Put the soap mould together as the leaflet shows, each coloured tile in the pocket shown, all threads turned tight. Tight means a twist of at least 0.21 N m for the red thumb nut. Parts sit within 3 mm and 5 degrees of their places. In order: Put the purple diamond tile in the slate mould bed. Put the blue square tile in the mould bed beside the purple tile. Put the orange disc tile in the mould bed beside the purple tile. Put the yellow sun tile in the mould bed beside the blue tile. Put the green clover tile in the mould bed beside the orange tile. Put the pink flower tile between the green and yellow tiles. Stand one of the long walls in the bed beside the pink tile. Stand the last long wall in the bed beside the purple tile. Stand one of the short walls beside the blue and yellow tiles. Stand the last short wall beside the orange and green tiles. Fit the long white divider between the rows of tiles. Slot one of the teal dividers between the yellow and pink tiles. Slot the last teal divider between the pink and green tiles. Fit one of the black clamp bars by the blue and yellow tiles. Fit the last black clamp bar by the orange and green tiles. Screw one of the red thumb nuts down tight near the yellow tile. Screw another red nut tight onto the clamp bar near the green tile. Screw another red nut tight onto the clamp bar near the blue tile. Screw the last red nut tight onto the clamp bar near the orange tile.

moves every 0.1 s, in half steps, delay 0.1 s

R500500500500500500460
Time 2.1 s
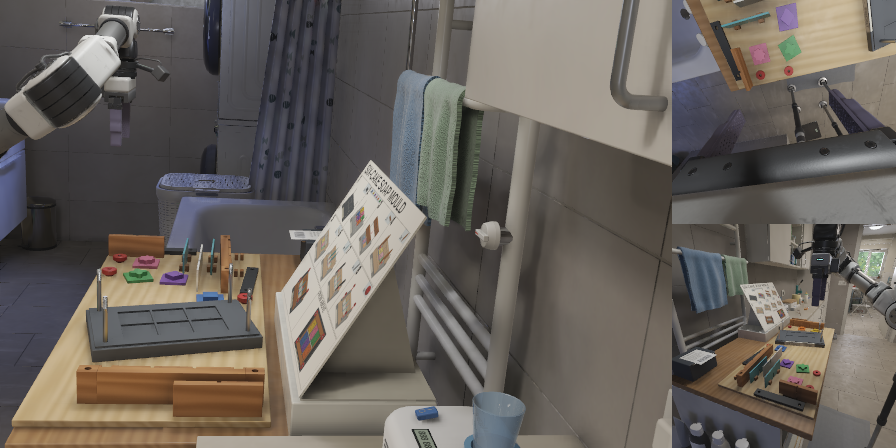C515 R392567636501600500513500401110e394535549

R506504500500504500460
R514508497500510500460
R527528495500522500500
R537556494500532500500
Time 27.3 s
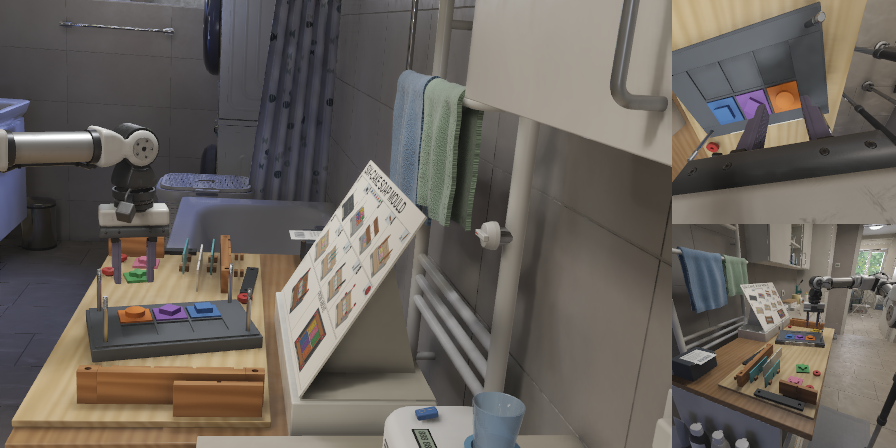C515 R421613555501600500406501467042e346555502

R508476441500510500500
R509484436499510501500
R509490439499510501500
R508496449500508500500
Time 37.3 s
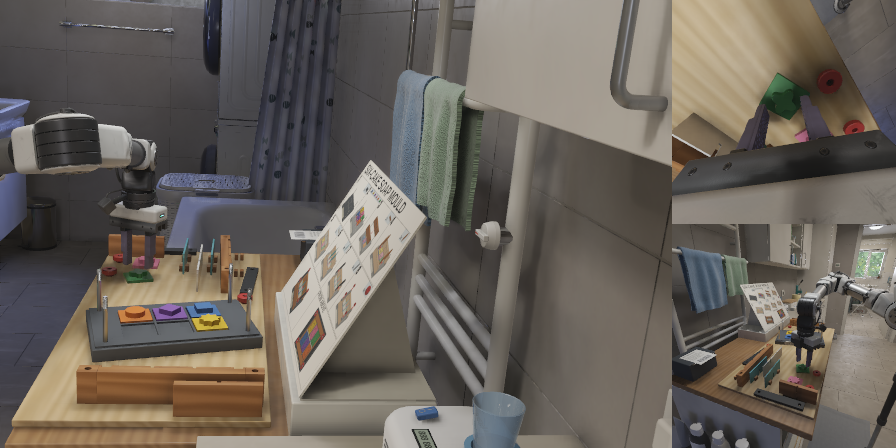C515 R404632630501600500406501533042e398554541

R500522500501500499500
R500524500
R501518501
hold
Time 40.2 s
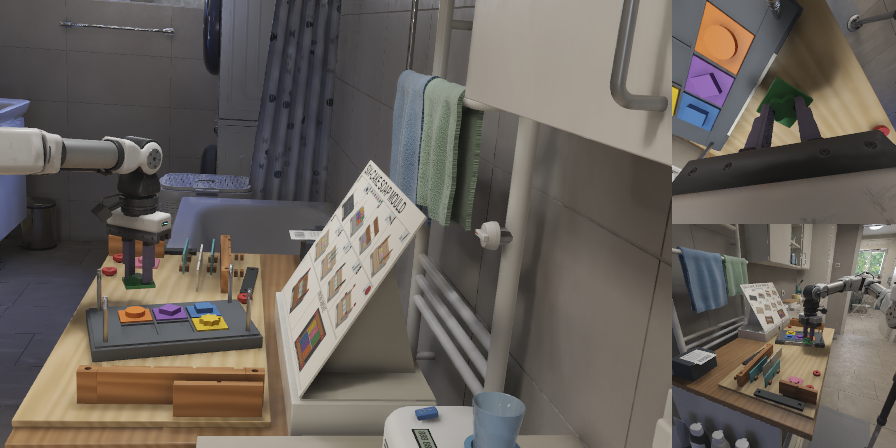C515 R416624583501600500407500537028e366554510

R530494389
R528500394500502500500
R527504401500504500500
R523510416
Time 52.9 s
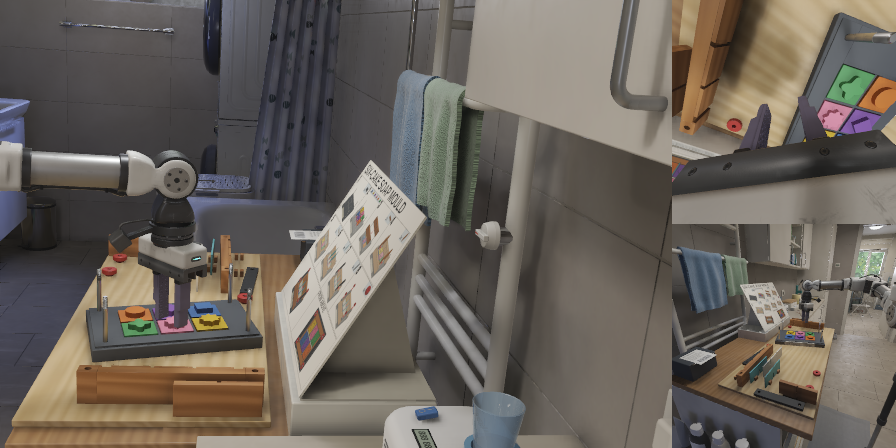C515 R443619527500600500425500566036e354558504

R508498438500548500500
R512500419497562500500
R515504411497568500500
R513508415500564500500
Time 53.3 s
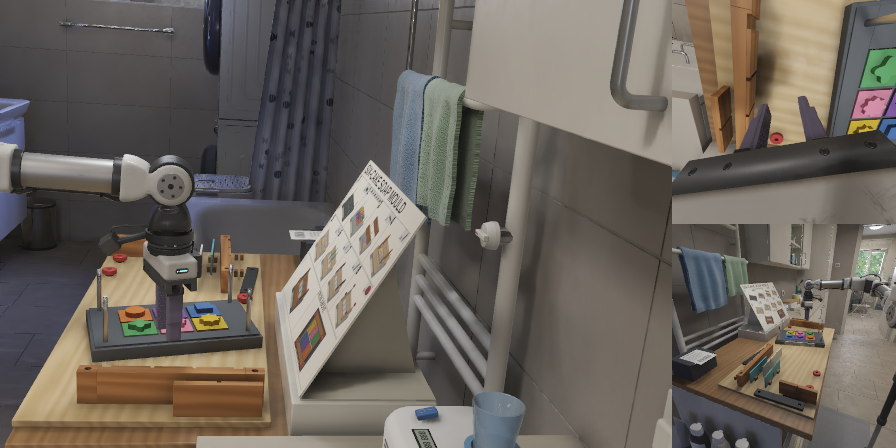C515 R445619512500600499455501589036e354557504

R509516433500552500500
R505522458499534499500
R503522480499516499500
R501512493500506500500
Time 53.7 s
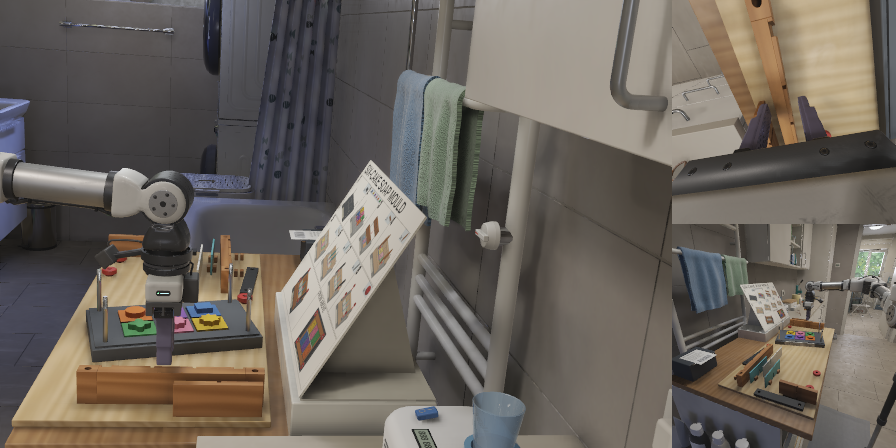C515 R446623500501600499486501599036e355559504

hold
R500500500
hold
R500510500
R500526500
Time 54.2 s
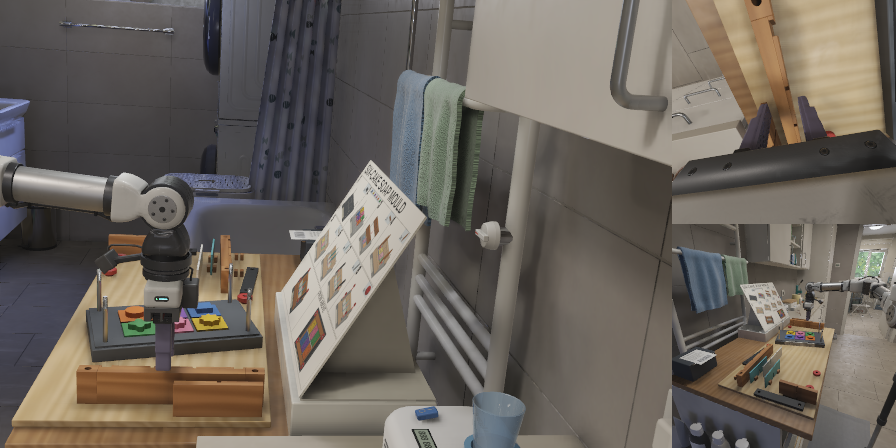C515 R446624500501600500488500599036e355560504

R499540501
R497544500
R499534501
R500516500
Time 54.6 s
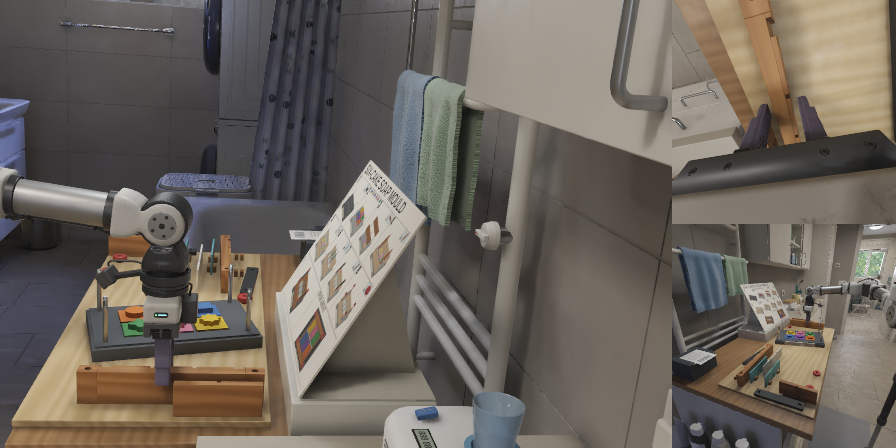C515 R446630500500600500487501599036e355563503

hold
hold
R500500500499500499464
hold
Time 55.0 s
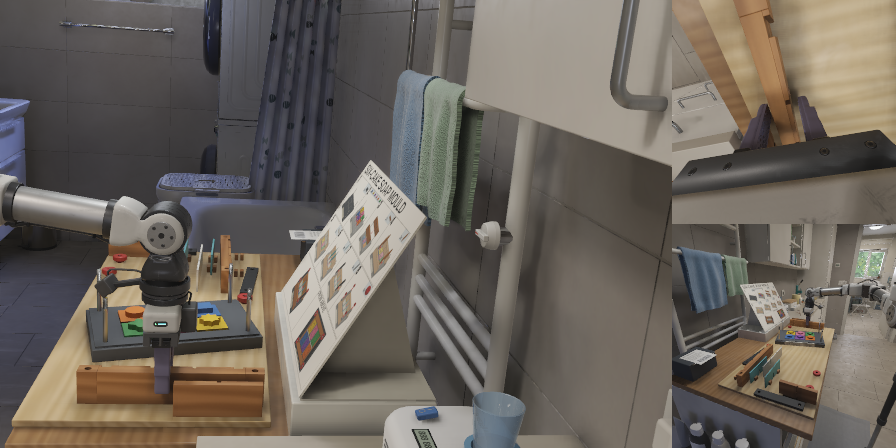C515 R446633500501600499487501599036e355564503

hold
hold
hold
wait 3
R501484501
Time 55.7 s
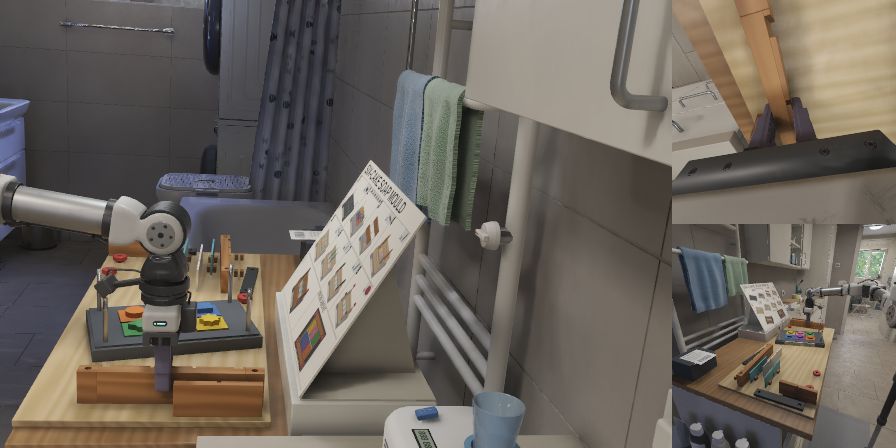C515 R446633500501600499487501599022e355564503

R500468506
R497452520500496500500
R493446535500494500500
R492440557500490500500
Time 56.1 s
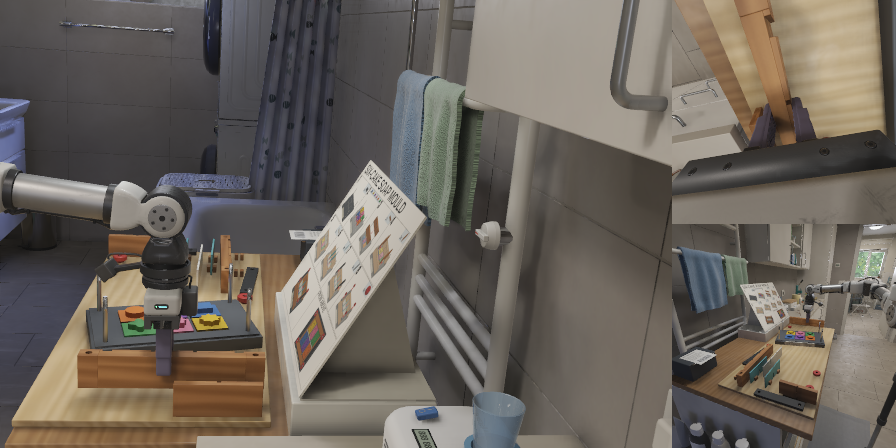C515 R446626503501600499486501599022e355561503

R488438569501488501500
R488442572501488501500
R489452565500490500500
R491466550500492500500
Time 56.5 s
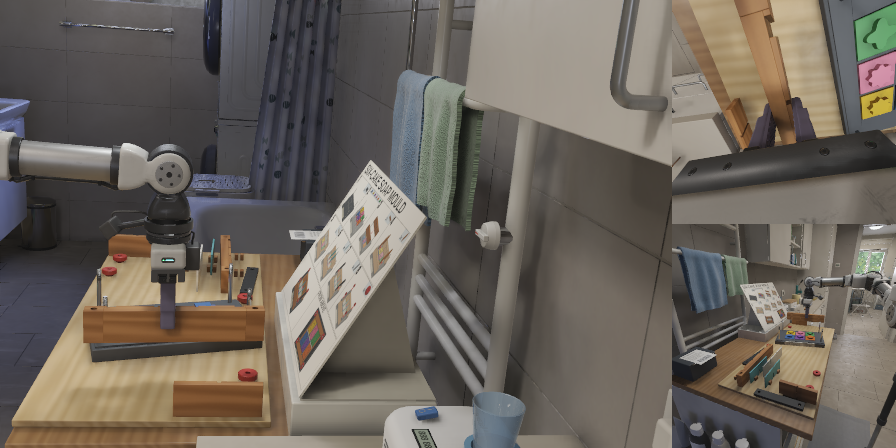C515 R444614516501600499478501598022e353554505

R493474538500494500500
R495474540501494501500
R492470551501492501500
R489466565500488500500
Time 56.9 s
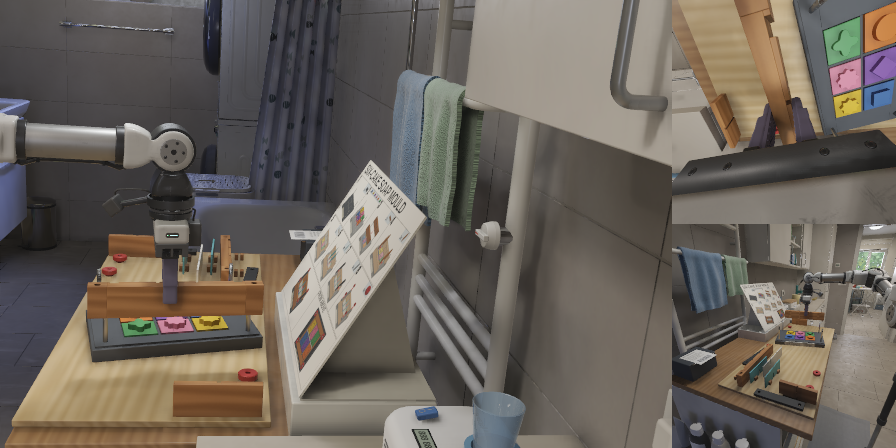C515 R442608526501600499473501596022e353550506

R489466571500488500500
R491476567500490500500
R492492554500492500500e513508501
R495506534500494500500e511528494
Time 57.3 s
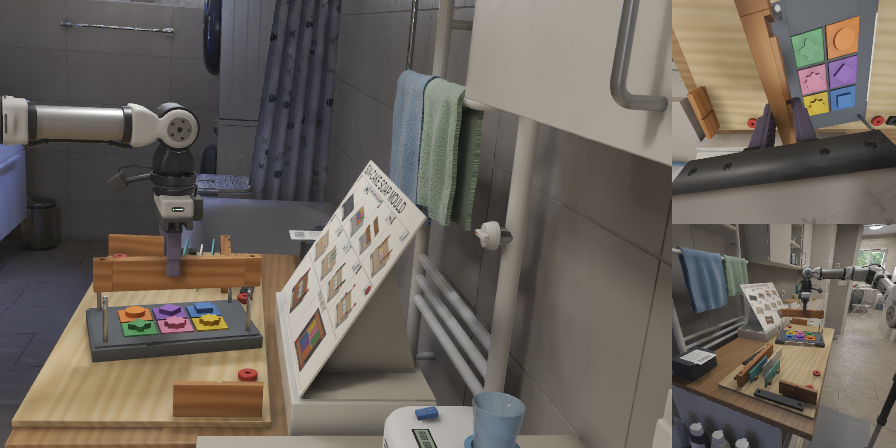C515 R440603539501600499466501594022e354545508

R497516517e508532491
R499514507
hold
hold
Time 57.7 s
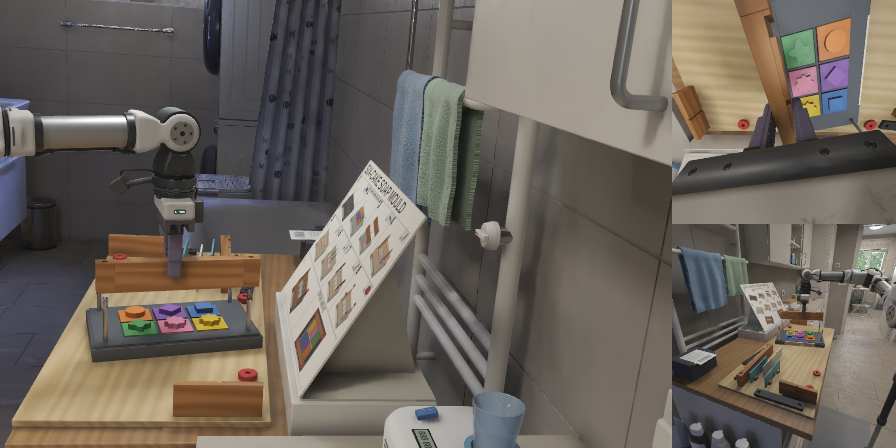C515 R440605543501600499464501593022e356550507

hold
R500504500501500499500
R501508499
R501510499503500500500
R500510500
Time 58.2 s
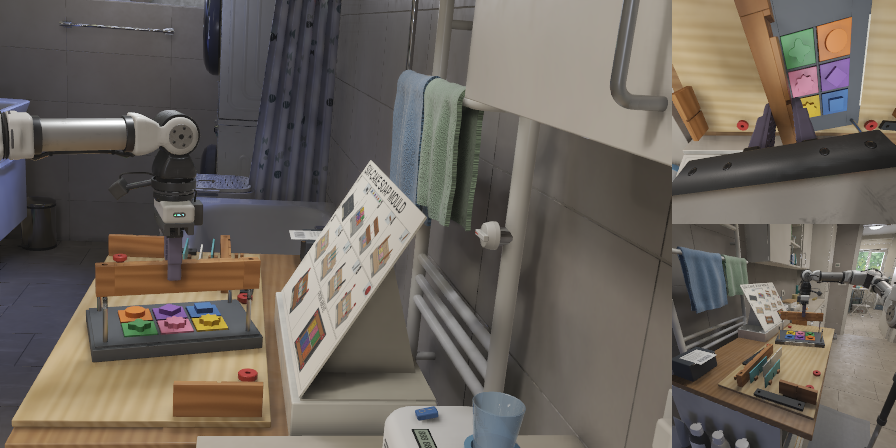C515 R440606543501600500464501593022e356551507

R500516500
R500522500
R500532500
R500540500
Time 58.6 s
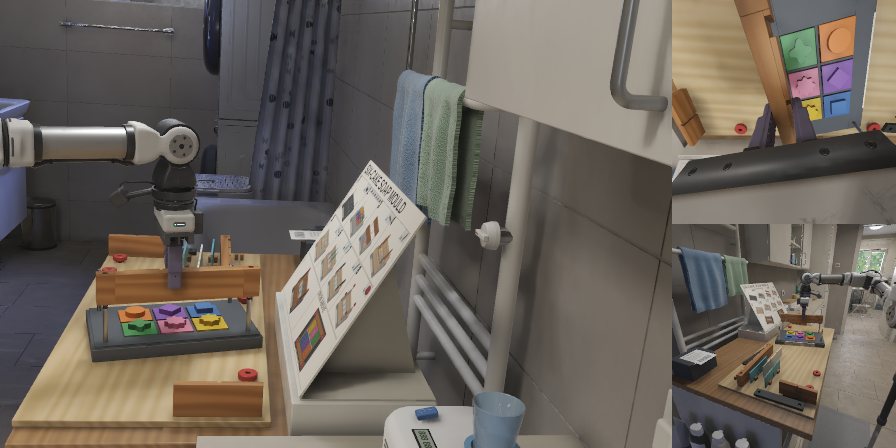C515 R440610543501600501464500593022e356553506

R500546500
R500548500
R500550500
R500546500
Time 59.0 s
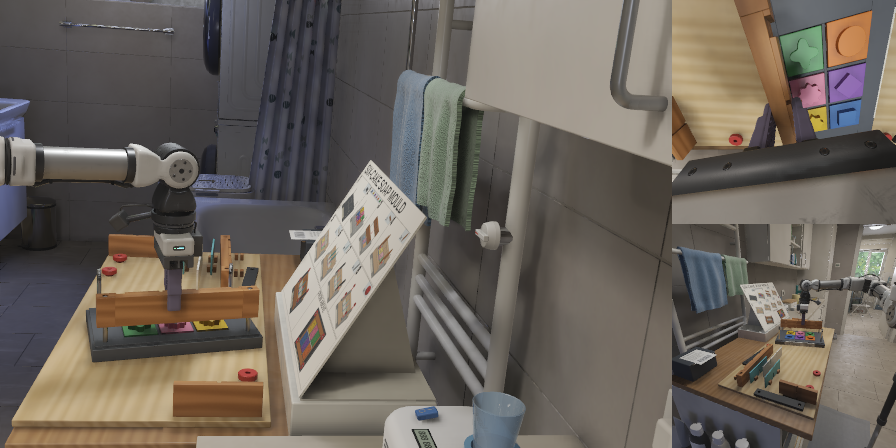C515 R440620543501600501464500593022e356557505

R500534500
R500518500
hold
hold
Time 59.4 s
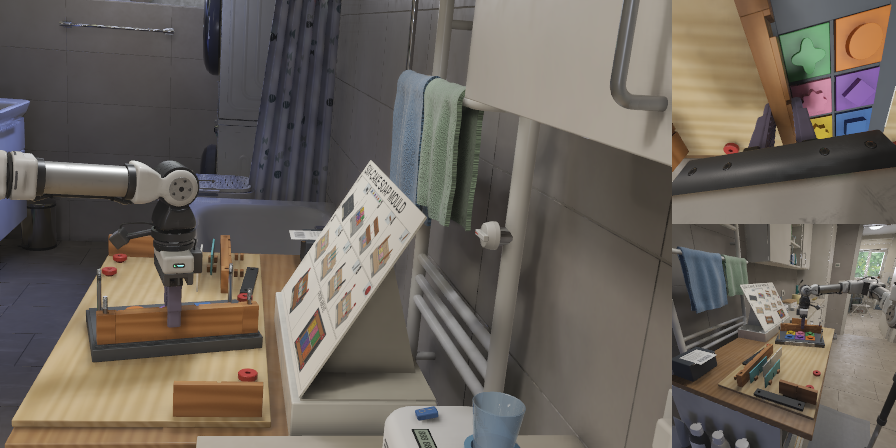C515 R440626543501600500464500593022e357561505

R500504500500500500510
R500504500500500500508
hold
hold
R499488501
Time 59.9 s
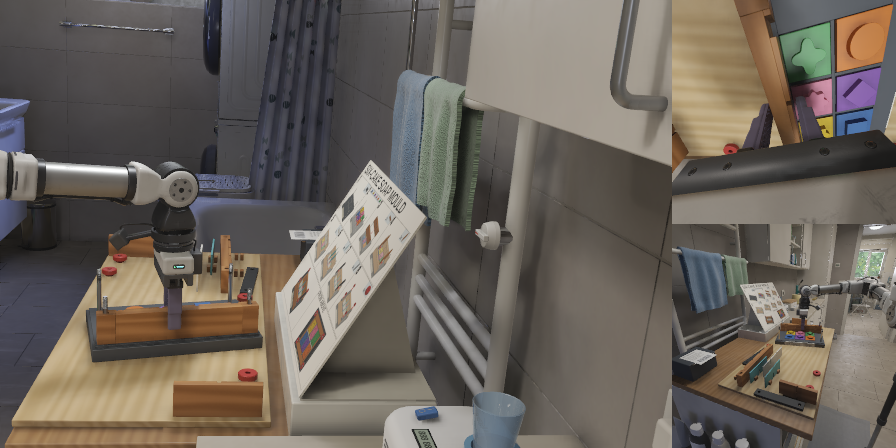C515 R440627543501600500464500593032e357561505

R499466504
R500448508500496500500
R502440513500494500500
R502444524500490500500
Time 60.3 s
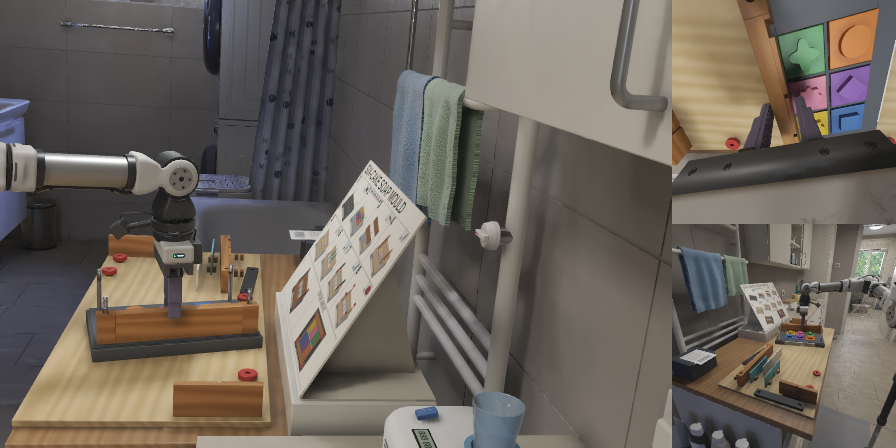C515 R440621544501600500463500593030e357558505

R503450534500486500500
R503462542500482500506
R506470548500480500500
R505478558500476500500
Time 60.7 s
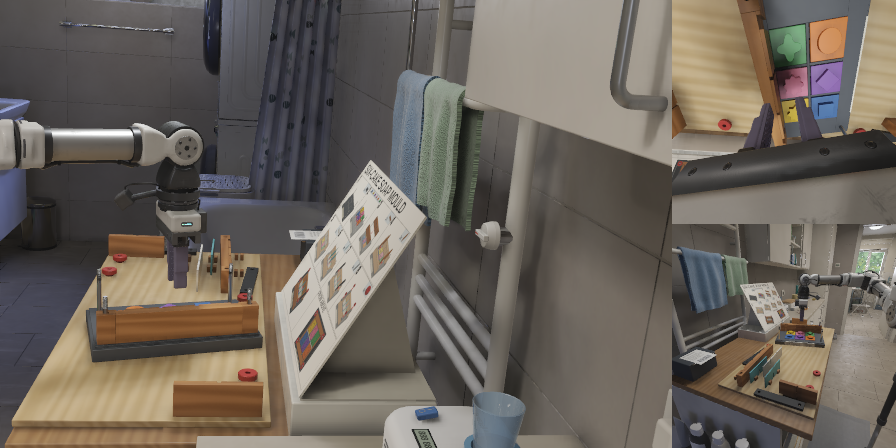C515 R441610550501600500454500589030e359553507

R506486565500474500500
R506496573500470500500
R507504585500464500500
R508508597500460500500
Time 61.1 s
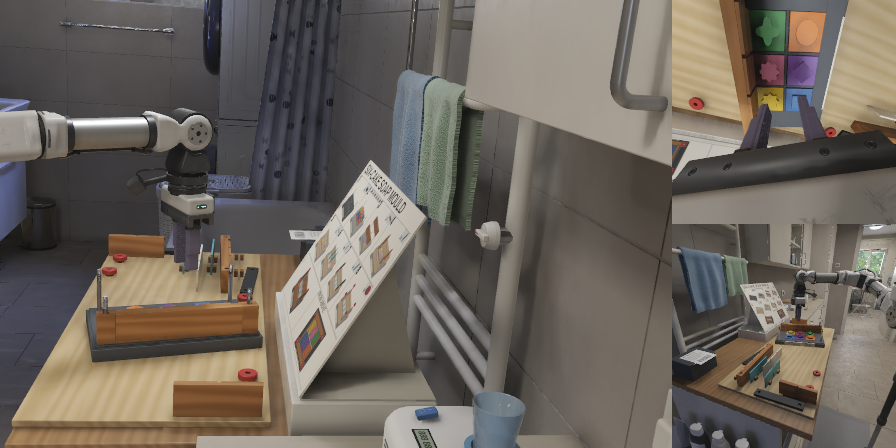C515 R442607563501600500438501579036e366551511

R510512607500456500500
R511514612500454500500
R510514613500454500500
R510512613500454500500
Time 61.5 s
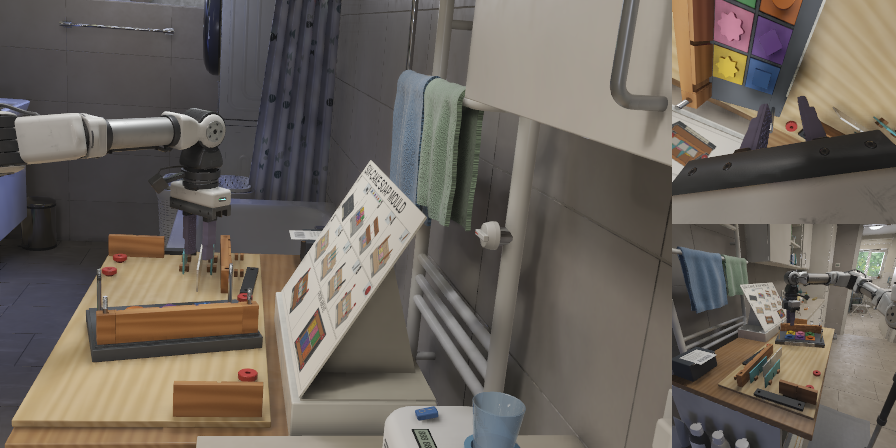C515 R444609585501600500417501556036e380553520

R510512613501454499500
R510514613501454499500
R510518613500454500500
R510522610500454500500
